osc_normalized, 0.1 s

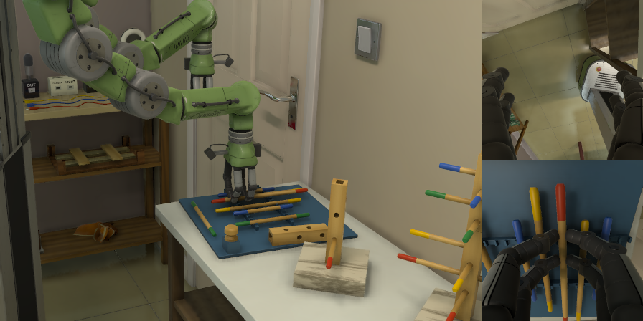R 443 151 40, 0 0 -100, -34 94 0, 4, tips 19 -10 146, 18 10 146, -18 11 146, -18 -10 146. L 332 478 187, 0 0 -100, 13 -99 0, 126, tips 18 74 147, 18 -74 147, -18 -74 147, -18 74 147. Base. Camera 414 -1392 712, 2 94 -35, 100 -1 3

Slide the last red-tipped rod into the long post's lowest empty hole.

[-0.001, 0.001, 0.054, 0.000, 0.000, 0.000, 1.00, 0.000, 0.000, 0.000, 0.000, 0.000, 0.000, 0.000, 0.000, 0.000, 0.000, 0.000, 0.000, 0.000, 0.000, 0.000, 0.000, 0.000, 0.000, -1.00, 0.000, 0.000, 0.000, 0.000, 0.000, 0.000, 0.000, 0.000, 0.000, 0.000, 0.000, 0.000, 0.000, 0.000, 0.000]
